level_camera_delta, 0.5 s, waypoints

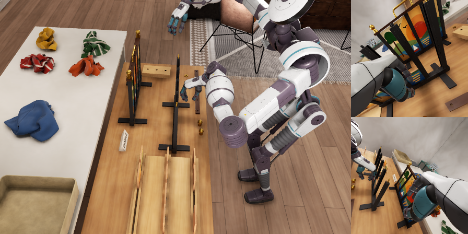R 51 1017 1894, -11 99 -13, -65 -17 -74, 41, tips 21 27 153, 30 88 155, 6 88 154. L 139 1264 1559, -5 100 2, 100 5 -3, 24, tips 21 -36 153, 30 -80 155, 6 -80 155. Base. Camera 1453, 3 67 74, 100 -4 0

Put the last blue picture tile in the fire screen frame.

R500500500500500500501t500500500i500500500m500500501 L542501407499501499501t500500500i500500500m500500500 B500500500
